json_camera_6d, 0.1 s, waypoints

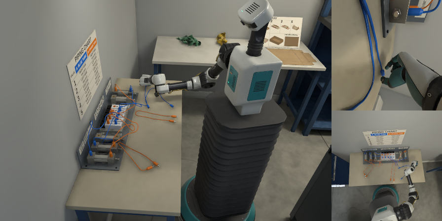R -145 -194 1848, 0 -1 100, -100 -2 0, 14, tips 15 27 125, 15 69 126, 6 43 74, -10 40 66, -21 39 60. Base. Camera 1864, 2 -79 -61
{"arm": {"position": [-0.145, -0.194, 1.848], "rotation": [-0.020, 1.000, 0.012, -1.000, -0.020, -0.003], "gripper": 0.014, "thumb": [0.015, 0.027, 0.125], "index": [0.015, 0.069, 0.126], "middle": [0.006, 0.043, 0.074], "ring": [-0.010, 0.040, 0.066], "little": [-0.021, 0.039, 0.060]}, "base": [0.000, 0.000, 0.000]}

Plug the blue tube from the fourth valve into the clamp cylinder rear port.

{"arm": {"position": [-0.145, -0.188, 1.853], "rotation": [-0.021, 1.000, 0.013, -1.000, -0.020, -0.005], "gripper": 0.015, "thumb": [0.015, 0.027, 0.125], "index": [0.016, 0.069, 0.126], "middle": [0.006, 0.044, 0.073], "ring": [-0.010, 0.040, 0.066], "little": [-0.021, 0.039, 0.059]}, "base": [0.000, 0.000, 0.000]}
